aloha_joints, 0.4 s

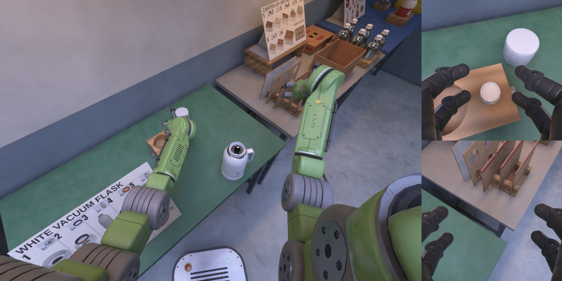R joints 24 -4 69 56 152 93 -118, 639 -444 329, 62 -27 -73, -40 -92 0, 100, tips 19 -58 146, 18 58 147, -18 58 146, -18 -58 146. L joints -20 13 36 37 130 59 -57, 725 83 127, 70 21 -68, 28 -96 0, 52, tips 18 34 147, 18 -34 147, -18 -34 147, -18 34 147. Torso joints 831. Base. Camera 107 -12 846, 56 -8 -82, -14 -99 0
[-0.342, 0.234, 0.633, 0.649, 2.275, 1.036, -0.991, 0.41, 0.018, 0.034, 0.147, 0.018, -0.034, 0.147, -0.018, -0.034, 0.147, -0.018, 0.034, 0.147, 0.416, -0.077, 1.210, 0.973, 2.660, 1.618, -2.059, 0.79, 0.019, -0.058, 0.146, 0.018, 0.058, 0.147, -0.018, 0.058, 0.146, -0.018, -0.058, 0.146, 0.831, 0.000, 0.000, 0.000]

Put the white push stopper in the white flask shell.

[-0.340, 0.273, 0.584, 0.622, 2.263, 1.000, -0.949, 0.40, 0.018, 0.034, 0.147, 0.018, -0.033, 0.147, -0.018, -0.033, 0.147, -0.018, 0.033, 0.147, 0.415, -0.073, 1.208, 0.970, 2.660, 1.617, -2.058, 0.79, 0.019, -0.058, 0.146, 0.018, 0.057, 0.146, -0.018, 0.058, 0.146, -0.018, -0.058, 0.146, 0.831, 0.000, 0.000, 0.000]
